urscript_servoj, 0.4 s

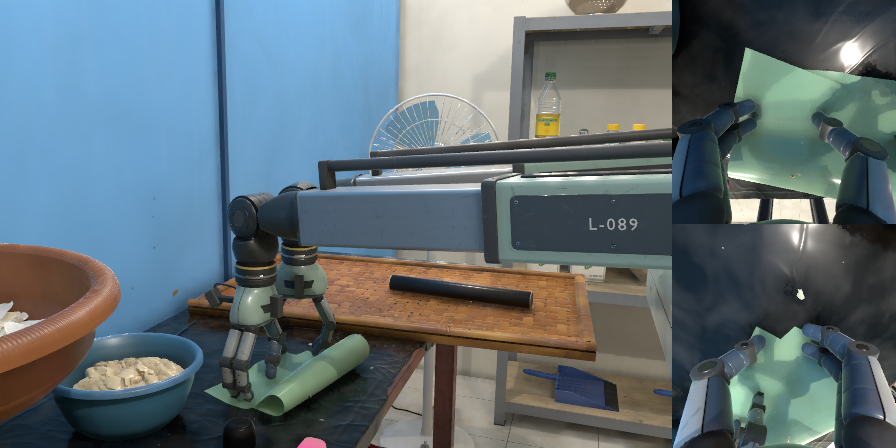R joints -5 84 210 -2 -83 161, 680 -122 17, 2 -3 -100, -91 -41 -1, 39, tips 0 -29 146, 12 28 146, -12 27 146. L joints -13 85 234 -1 -84 99, 684 23 17, 1 2 -100, -8 -100 -2, 61, tips 0 40 145, 12 -39 146, -12 -39 146. Torso joints 563. Camera 256 807 415, 35 -92 -18, -93 -36 0
servoj([-0.0900, 1.4729, 0.210, -0.0346, -1.4519, 2.8153]) # right
rq_move(175) # right
set_thumb([0.000, -0.029, 0.146]) # right
set_index([0.012, 0.028, 0.146]) # right
set_middle([-0.012, 0.027, 0.146]) # right
servoj([-0.2338, 1.4757, 0.234, -0.0162, -1.4737, 1.7239]) # left
rq_move(131) # left
set_thumb([0.000, 0.040, 0.145]) # left
set_index([0.012, -0.039, 0.146]) # left
set_middle([-0.012, -0.039, 0.146]) # left
set_torso([0.563])

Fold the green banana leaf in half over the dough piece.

servoj([-0.0931, 1.4671, 0.213, -0.0430, -1.4499, 2.8104]) # right
rq_move(178) # right
set_thumb([0.000, -0.026, 0.145]) # right
set_index([0.012, 0.026, 0.146]) # right
set_middle([-0.012, 0.026, 0.147]) # right
servoj([-0.2550, 1.4743, 0.237, -0.0684, -1.4898, 1.7570]) # left
rq_move(134) # left
set_thumb([0.000, 0.038, 0.146]) # left
set_middle([-0.012, -0.039, 0.147]) # left
